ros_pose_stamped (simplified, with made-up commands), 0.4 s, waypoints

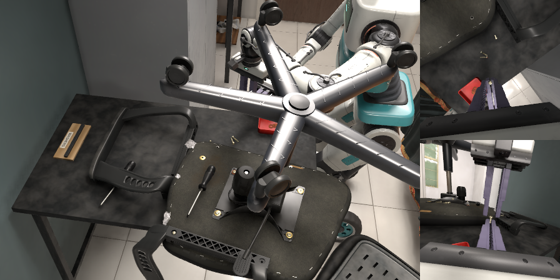R 436 287 827, 44 90 0, 90 -44 0, 4. L 438 293 864, 0 0 -100, 90 -44 0, 21. Base. Camera 338 1448 1845, 13 -69 -72, -98 -21 2
right_pose: {position: {x: 0.4355, y: 0.2874, z: 0.8274}, orientation: {x: -0.600, y: -0.372, z: -0.602, w: 0.374}}
right_gripper: {position: 0.0039}
left_pose: {position: {x: 0.4376, y: 0.2926, z: 0.8638}, orientation: {x: -0.850, y: -0.527, z: 0.002, w: 0.001}}
left_gripper: {position: 0.0214}
base: {forward: 0.0000, left: 0.0000, turn_left: 0.000}

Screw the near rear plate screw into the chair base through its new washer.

right_pose: {position: {x: 0.4354, y: 0.2874, z: 0.8275}, orientation: {x: -0.600, y: -0.371, z: -0.602, w: 0.373}}
right_gripper: {position: 0.0001}
left_pose: {position: {x: 0.4379, y: 0.2923, z: 0.8560}, orientation: {x: -0.850, y: -0.527, z: -0.003, w: -0.001}}
left_gripper: {position: 0.0064}
